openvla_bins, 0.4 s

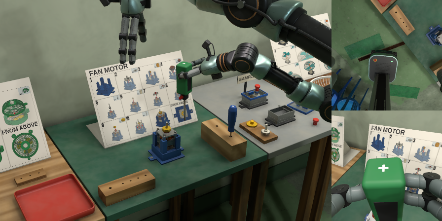R 63 -130 1518, -76 13 63, 55 -40 74, 36, tips 0 -28 129, 12 25 130, -12 25 130. L -75 -159 1127, 1 88 48, 21 -47 86, 126, tips 0 75 145, 12 -74 147, -12 -74 147. Base. Camera 964, 1 -87 -49

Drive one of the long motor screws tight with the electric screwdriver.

110 146 126 131 105 121 43 128 128 128 128 128 128 128 128 128 128 128 128 128 128 128 255 128 128 128 128 128 128 128 128 128 128 128 128
